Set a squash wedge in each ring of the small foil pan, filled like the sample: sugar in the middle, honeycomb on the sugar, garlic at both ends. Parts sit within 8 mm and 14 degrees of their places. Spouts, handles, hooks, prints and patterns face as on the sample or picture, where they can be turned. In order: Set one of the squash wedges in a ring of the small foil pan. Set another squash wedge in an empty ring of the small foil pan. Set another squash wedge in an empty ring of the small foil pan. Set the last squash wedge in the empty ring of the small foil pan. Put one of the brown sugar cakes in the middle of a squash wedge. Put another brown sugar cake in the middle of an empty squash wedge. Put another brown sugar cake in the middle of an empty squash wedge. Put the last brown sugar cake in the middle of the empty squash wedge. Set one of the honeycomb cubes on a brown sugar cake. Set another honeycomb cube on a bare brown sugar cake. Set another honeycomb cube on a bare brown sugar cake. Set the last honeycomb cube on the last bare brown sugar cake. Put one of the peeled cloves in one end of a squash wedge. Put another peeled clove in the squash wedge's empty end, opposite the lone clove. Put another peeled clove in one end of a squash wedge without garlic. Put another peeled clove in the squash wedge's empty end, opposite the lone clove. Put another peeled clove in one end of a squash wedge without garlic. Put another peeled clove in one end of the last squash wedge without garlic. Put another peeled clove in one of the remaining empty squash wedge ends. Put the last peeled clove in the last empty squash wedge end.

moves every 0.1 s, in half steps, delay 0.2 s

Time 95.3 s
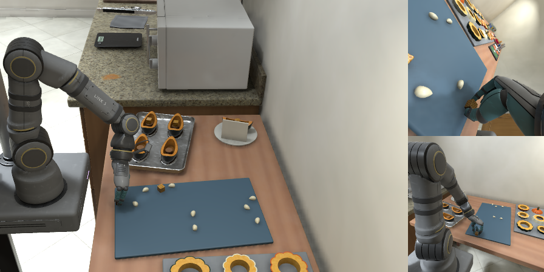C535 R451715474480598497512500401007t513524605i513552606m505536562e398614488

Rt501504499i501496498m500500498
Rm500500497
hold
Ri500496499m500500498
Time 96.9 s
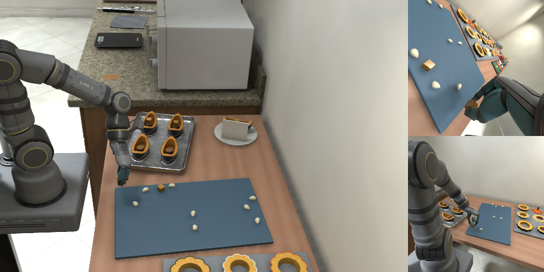C535 R452701483482598492539500408006t513525605i513551606m505536558e386614483

R512500579500456500500
R512500579502456500500
R510500578502458500500
R512500577502458500500
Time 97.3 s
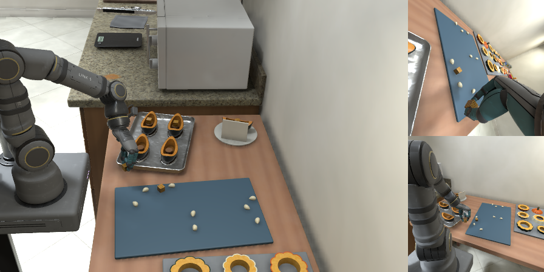C535 R454700497485598487563499423006t513525605i513551606m505536558e387614483

R512500577500456500500
R512500577500456500500
R510500578500456500500
R512500577502456500500
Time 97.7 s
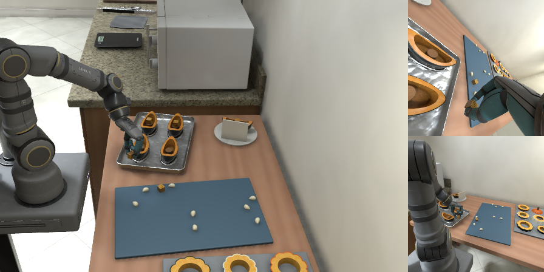C535 R456701512489598483582499443006t513525605i513551606m505536558e389614486

R512504577502456500500
R512510573502458502500
R509518564500462500500
R507524548500468500500
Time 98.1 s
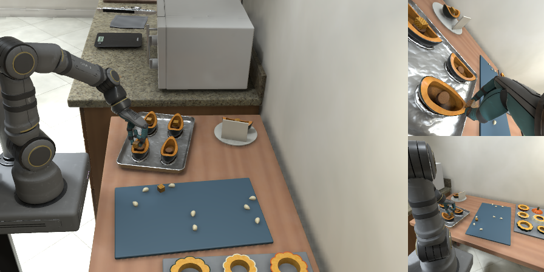C535 R458701527494598481595500468006t513525605i513551606m505536558e392614489

R506524530502476500500
R503522516502482500500
R502520504
R500518500500494500500
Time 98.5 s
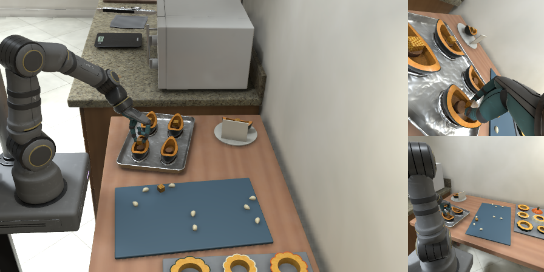C535 R459705535498598480599500487006t513525605i513551606m505536558e395614493

R502512498
R502506498
R502502498
hold
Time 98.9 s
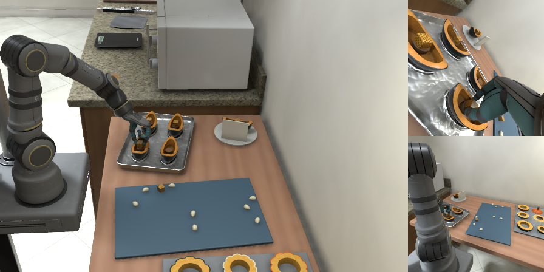C535 R459708536498598480600500491006t513525605i513551606m505536558e396614494

hold
R502502498t500502499i500498499
R502504498t500501500i500499500
Rt500499500i500501500
R502498498t500498500i500502500
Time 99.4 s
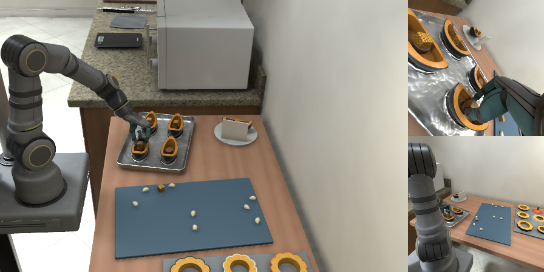C535 R459709536498598480600500491007t513524605i513551606m505536558e396615494

R502488498t500497500i500503500
R502476498502502500500t500497500i499503500
R503466490502508500500t500497500i500506500m500500502
R509462477504518500500t500499500i500503500
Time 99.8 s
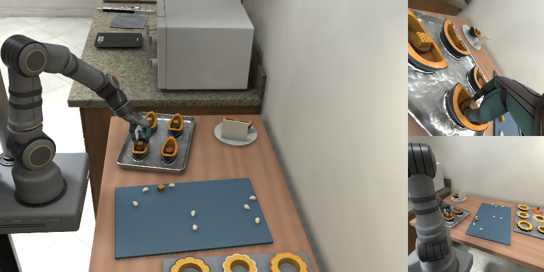C535 R459708535498598480600500491010t513522605i513553606m505536558e396615494

R518468453506528500500t500498500i500505500m500500504
R526476432508534498500m500500502
R530486420510538497500m500500502
R532494416510538497500m500500501
